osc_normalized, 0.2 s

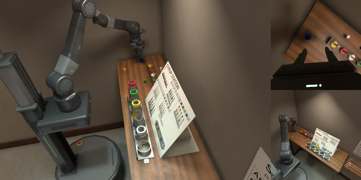R 570 362 115, 13 11 -98, 64 -77 0, 64. Base. Camera 425 -963 892, 4 76 -65, 98 -15 -11

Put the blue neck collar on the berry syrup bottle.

[0.045, 0.240, -0.156, 0.008, -0.023, 0.000, -0.16, 0.000, 0.000, 0.000]
